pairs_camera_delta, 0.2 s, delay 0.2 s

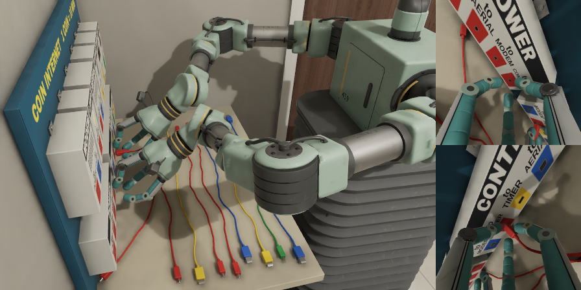R -248 8 931, -76 61 22, 61 55 57, 25, tips 0 -21 147, 18 10 147, -18 11 147. L -211 99 804, -78 60 18, -57 -57 -58, 26, tips 0 21 147, 18 -10 147, -18 -10 146. Base. Camera 1504, 0 -81 -58

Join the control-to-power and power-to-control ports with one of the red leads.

R: position x=+20 y=+4 z=+10 rotation rx=-1.5 ry=-3.8 rz=+4.9 grip=-13 thumb thumb_x=+0 thumb_y=+8 thumb_z=+0 index index_x=-7 index_y=-4 index_z=+0 middle middle_x=+5 middle_y=-4 middle_z=+0 | L: position x=+22 y=+6 z=+11 rotation rx=-0.8 ry=-1.9 rz=+3.4 grip=-12 thumb thumb_x=+0 thumb_y=-8 thumb_z=+0 index index_x=-6 index_y=+3 index_z=+0 middle middle_x=+5 middle_y=+3 middle_z=+0 | base forward=+0 left=+0 turn_left=+0.0
